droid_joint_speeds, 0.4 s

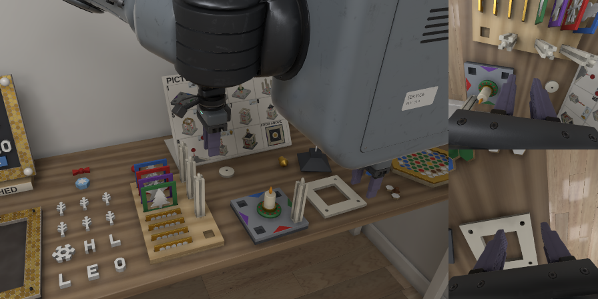R joints 66 61 -122 120 -45 -35 49, 240 -289 67, 0 0 -100, -100 1 0, 56. L joints 95 23 -122 110 -61 -5 82, 400 111 199, 0 0 -100, 100 -4 0, 26. Torso joints 670. Base. Camera -377 420 749, 76 -34 -55, -40 -92 2

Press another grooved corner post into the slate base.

[0.00, 0.00, 0.00, 0.00, 0.00, 0.00, 0.00, 0.40, 0.03, 0.19, -0.06, -0.21, 0.05, 0.12, -0.40, 0.73, 0.000, 0.000, 0.000, 0.000]
